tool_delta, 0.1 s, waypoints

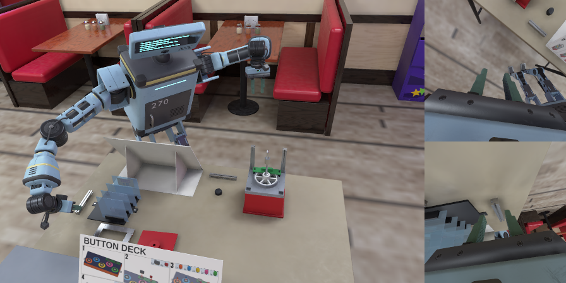R -659 1019 961, 15 78 61, -98 3 20, 41. L 193 729 1436, 2 98 -17, -99 0 -13, 36. Base. Camera 1074, -3 58 81, 100 5 0

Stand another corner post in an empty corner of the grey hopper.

R509506504499498505499 L499500500501499499500 B500500500
